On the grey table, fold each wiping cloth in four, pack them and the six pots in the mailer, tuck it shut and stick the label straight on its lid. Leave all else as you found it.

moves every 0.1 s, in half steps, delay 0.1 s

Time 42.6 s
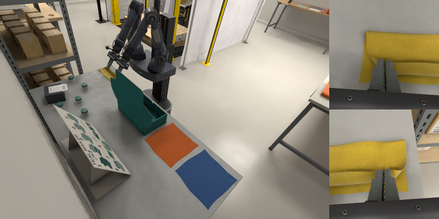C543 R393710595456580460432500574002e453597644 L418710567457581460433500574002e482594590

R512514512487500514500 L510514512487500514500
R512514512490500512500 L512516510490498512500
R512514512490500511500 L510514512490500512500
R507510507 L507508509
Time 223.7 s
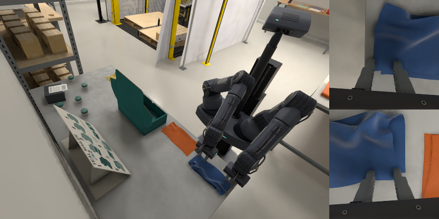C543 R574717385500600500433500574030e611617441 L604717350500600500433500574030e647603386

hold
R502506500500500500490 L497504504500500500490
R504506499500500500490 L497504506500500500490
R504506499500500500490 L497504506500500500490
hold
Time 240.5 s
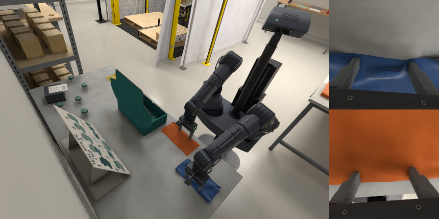C543 R552717428500600500433500574080e595601459 L556717348500600500433500574080e615623385

hold
R502504502500500500490 L502502502498500500490
R502504502500500500490e503506492 L502502502498500500490
R502504502500500500490 L502502500500500500490
R502504502500500500490
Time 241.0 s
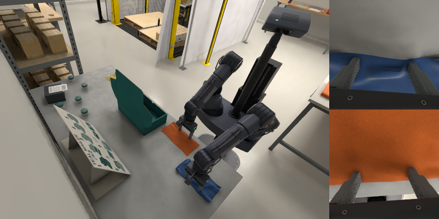C543 R552717428500600500433500574071e595601459 L556717348500600500433500574080e615623385

hold
L502502502500500498497
hold
hold
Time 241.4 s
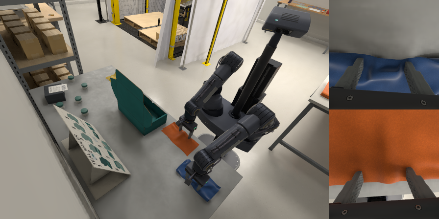C543 R552717428500600500433500574070e596601459 L556717348500600500433500574068e615623385

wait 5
R500504502500500500490 L502502502500500500490
R500504502500500500490
R502504502500500500490
hold
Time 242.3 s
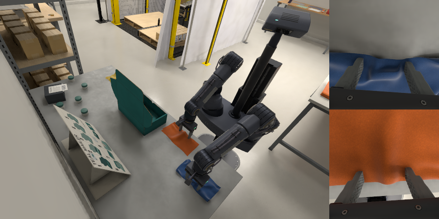C543 R552717428500600500433500574068e596601459 L556717348500600500433500574068e615623385

hold
R502504502500500500497 L502502500500500500497
hold
hold
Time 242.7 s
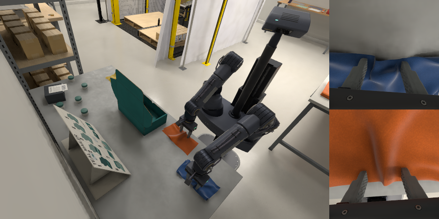C543 R552717428500600499433500574055e596601459 L556717348500600500433500574055e615623385

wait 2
R500504502500500500490 L502502502498500500490
hold
R502504502500500498497 L502502502500500498497
hold
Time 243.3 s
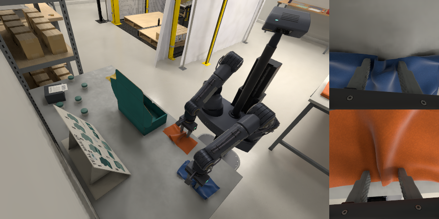C543 R552717428500600499433500574045e596601459 L556717348499600499433500574045e615623385

hold
hold
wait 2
R500486502 L504486501500500500503
R498470500 L506468503
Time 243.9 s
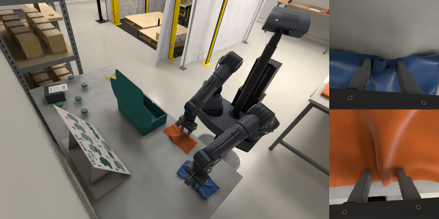C543 R552717428500600500433500574043e596601459 L556717348500600500433500574042e615623385

R493462495 L509458508
R486464487 L515462517
R466470472 L533470530
R454476460 L546476540
